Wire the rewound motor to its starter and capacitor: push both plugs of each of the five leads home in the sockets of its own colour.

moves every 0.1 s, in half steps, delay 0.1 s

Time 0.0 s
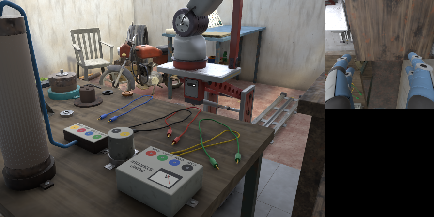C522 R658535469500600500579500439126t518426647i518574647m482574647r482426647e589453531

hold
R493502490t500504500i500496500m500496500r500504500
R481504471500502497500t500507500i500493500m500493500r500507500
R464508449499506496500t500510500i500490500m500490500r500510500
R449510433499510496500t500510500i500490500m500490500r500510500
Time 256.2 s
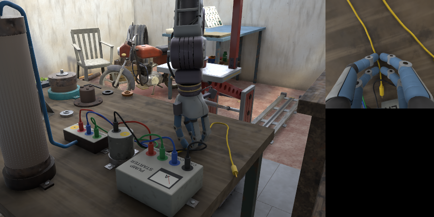C522 R520593422508600506560500420000t519492647i518507647m482507647r482492646e523471491

Rt500515492i500477488m500478489r500522489
Rt500527483i500461473m500463474r500537474
Rt500533476i500455462m500456463r500544463
Rt500533477r500543464
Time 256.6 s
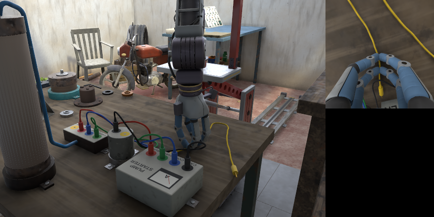C522 R520594422507600506560501420000t519495646i518504646m482505646r482495646e523471491

hold
R506506495501506499500i500456463
R513506485501512499500
R526506473501512499500m500457464
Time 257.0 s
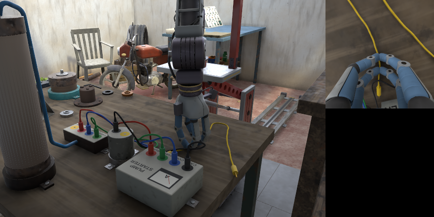C522 R520594421507600506558501418000t519495646i518504646m482505646r482495646e523472491

R537506466500510500500
R545506469500508500500
R548506478500508497500
R547506500500506497500
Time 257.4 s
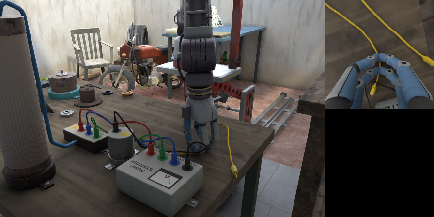C522 R527594415507600505552501414000t519495646i518504646m482505646r482495646e528476488

R540506523
R528506542501488499500
R514506553501476499500
R501506559501470499500
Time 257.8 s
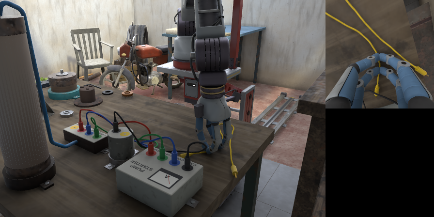C522 R534594419508600505555500416000t519495646i518504646m482505646r482495646e531471491

R494506561501468499500
R491506561503466500500
R489506559503464500500
R489506559503464500500
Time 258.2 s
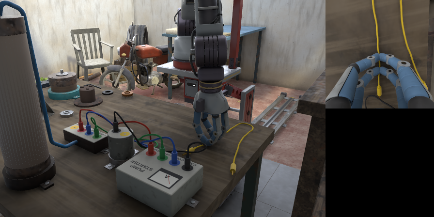C522 R533594431506600507572500431000t519495646i518504646m482505646r482495646e531465495

R487506556501464499500
R488506549503464500500
R490506536503466500500
R495506521503478500500
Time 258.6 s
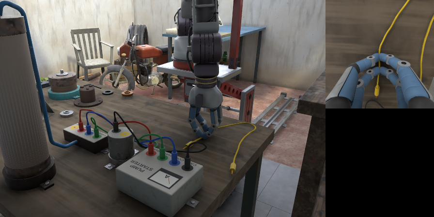C522 R531594441504600508587500452000t519495646i518504646m482505646r482495646e530460499

hold
hold
hold
R501504501t500528481i500460468m500460469r500539469
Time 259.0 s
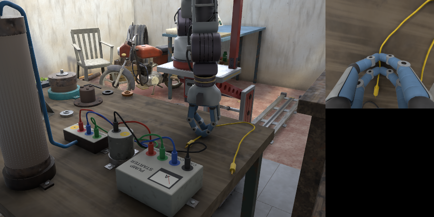C522 R530594442504600508590500457000t519495646i518504646m482505646r482495646e530460499

R500502500500500500500t500512491i500479486m500479486r500521486
Rt500493499i500505498m500505498r500495498
Rt500485501i500516501m500515501r500485501
R500500500m500517502r500483502
R501496499r500487502
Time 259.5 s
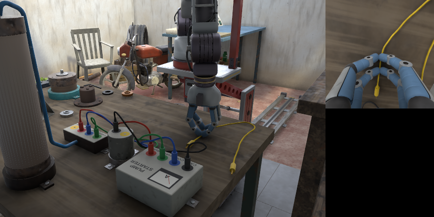C522 R530594442504600508590500457009t519486646i518511645m482511645r482489645e530460499

R502490496499498501500m500510502r500491502
R505482487499496501500m500506501r500495501
R511476468499494501500m500501500r500499500
R518476445499494501500m500498500r500502500
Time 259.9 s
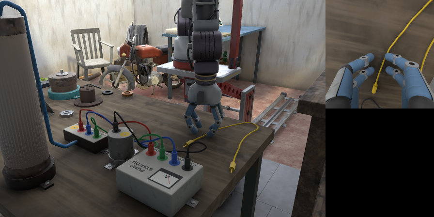C522 R531591440503600508591501459024t519480647i518520647m482523647r482478647e531459499

R521480431499494501500
R524486426497494500500r500502500
R525492425m500498500
R525494425497496500500
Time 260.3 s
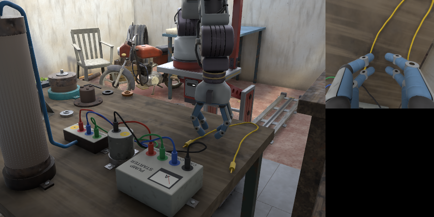C522 R535587426502600506593501463024t519480647i518520647m482521647r482480647e534466494

R524496423499494501500
R524496423499494501500
R524498423497494500500
R522498430497494500500
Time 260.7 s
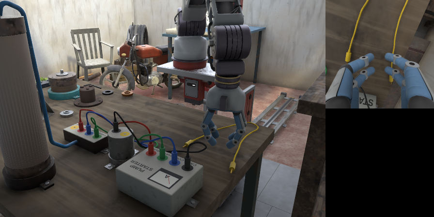C522 R540587410501600506594501466024t519480647i518520647m482520647r482480647e536478487

R516500444497494500500
R513500461497496500500
R506500480
R502500493
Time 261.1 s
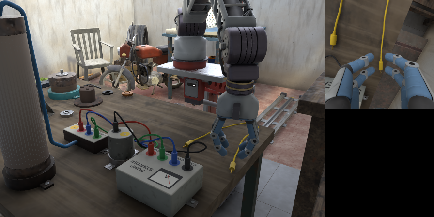C522 R543586400501600504595500470024t519480647i518520647m482520647r482480647e538486483

hold
R500502500500498500500
hold
R500500500
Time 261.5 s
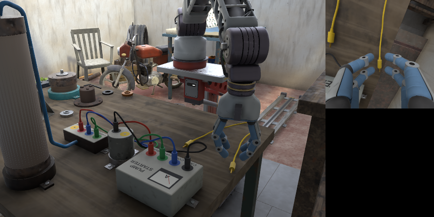C522 R543587399501600504596500471024t519480647i518520647m482520647r482480647e538486483

hold
hold
R500518503500506500500t500502500i500499500m500499500r500502500
R500536506500510500500t500504499i500494498m500494498r500506498
R500540506t500501500i500498500m500498500r500502500
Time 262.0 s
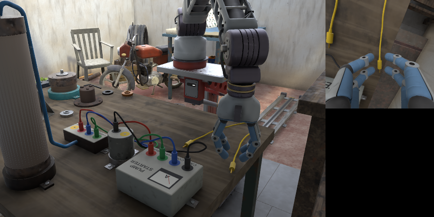C522 R543590400501600505594500467021t519481646i518519647m482519647r482481647e538487483

R501530501t500503500i500496500m500495500r500504500
R501520501t500504501i500497501m500496501r500503501
R500512500i500496500m500495500r500504500
Rt500505500i500495500m500495500r500505500
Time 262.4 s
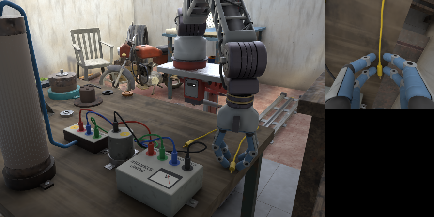C522 R543594400501600504594500467013t519486647i518514647m482514647r482485647e538489482

R500506500500500500500t500506500i500495500m500495500r500505500
Rt500506500i500495500m500495500r500505500
Rt500506500i500495500m500500499r500500499
Rt500505500i500495500m500500499r500500499
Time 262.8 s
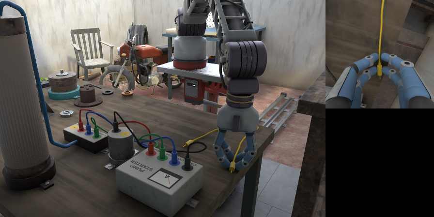C522 R543594400501600503594500466001t519492647i518509647m482512647r482487647e538489482

Rt500506500i500495500
R499506501t500506499i500494499
Rt500506499i500493499m500501500r500499500
hold
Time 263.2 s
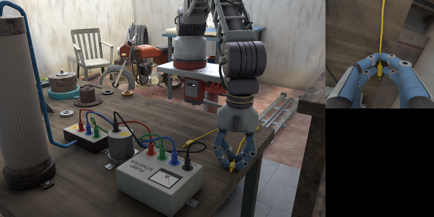C522 R543594400501600504594500466000t519495648i518508648m482513646r482486646e538489482

Rt500507497i500492497m500495499r500505499
Rt500513493i500483491m500486494r500514494
Rt500519490i500475486m500478490r500522490
Rt500519489i500473485m500478489r500522489
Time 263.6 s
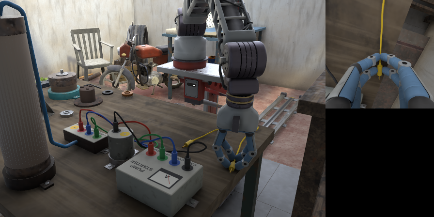C522 R543594400501600504594500466000t519496648i518507648m482511646r482488645e538489482

Rr500521490
hold
R500500500
R500490500
R499474501497504497500
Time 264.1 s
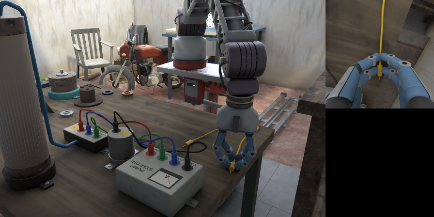C522 R543594400501600504594500466000t519496648i518507647m482511646r482489645e538489482

R499458501496508490500
R494444500495514483500
R491436503494520476500
R487428504493526471500
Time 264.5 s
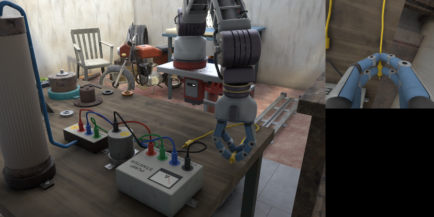C522 R542585400510600501591491460000t519496648i518507647m482511646r482489645e534480486

R481430506494528470500
R477432508494528470500
R471434510494528470500
R464438511495528472500
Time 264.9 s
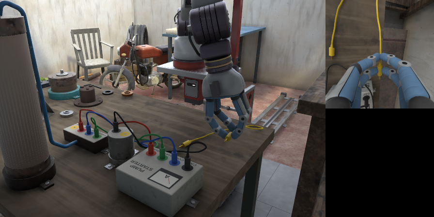C522 R539570401529595491578471444000t519496648i518507647m482511646r482489645e526468493

R458444514497528470500
R454448515497530470500
R448454518495530472500
R444460519495530472500
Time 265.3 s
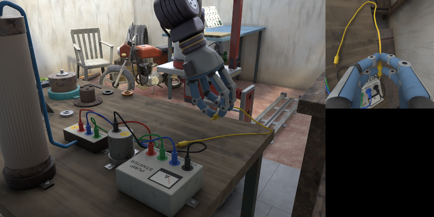C522 R531559404545587480556455431000t519496648i518507647m482511646r482489645e517460500

R441464519495530472500
R440468520497530473500
R438474522497530473500
R434478523497530473500
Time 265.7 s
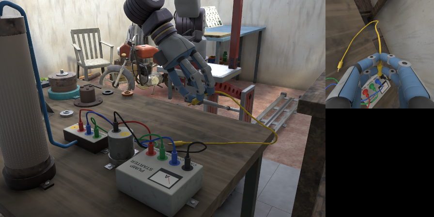C522 R521552407555578468534445424000t519496648i518507647m482511646r482489645e510455506

R434482523495530472500
R434484523494528473500
R434490523494530473500
R433492524494530473500
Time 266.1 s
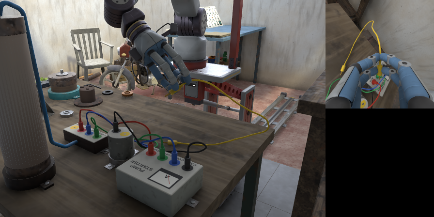C522 R506547412560563451502438422000t519496648i518507648m482511646r482489645e500452513

R433494524494530473500
R431498523494530473500
R434500523492530474500
R433502524492532474500
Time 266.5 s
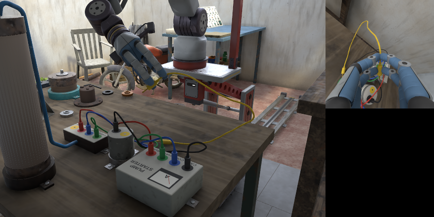C522 R492545417559549435473437428000t518496648i518507648m482511646r482489645e492452518

R433502524492532474500
R433504524492532474500
R434506523491532476500
R434506523491532476500
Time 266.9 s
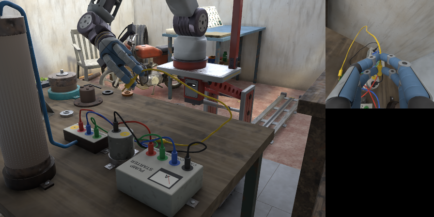C522 R480546421551536422449439439000t518496648i518507648m482511646r482489645e486452521

R434508523492532477500
R435510525492532477500
R435514525491532476500
R435518525492532474500
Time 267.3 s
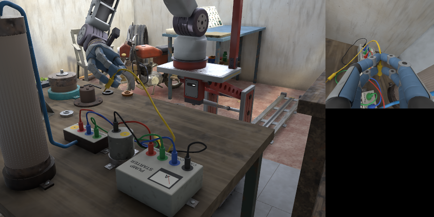C522 R464547427535522409425448459000t519497647i518507648m482511646r482489645e478456524

R437522523492532474500
R438524522492532477500
R438530522492532477500
R444534522492532474500
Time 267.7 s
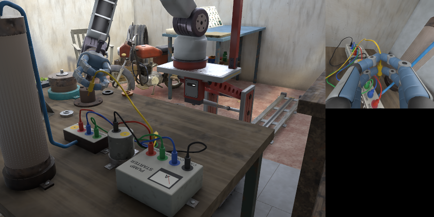C522 R450551432516512402410460480000t519497647i518507648m482511646r482489645e472461524

R448542521492532474500
R454548518492532474500
R460554516492532474500
R468560513492532474500
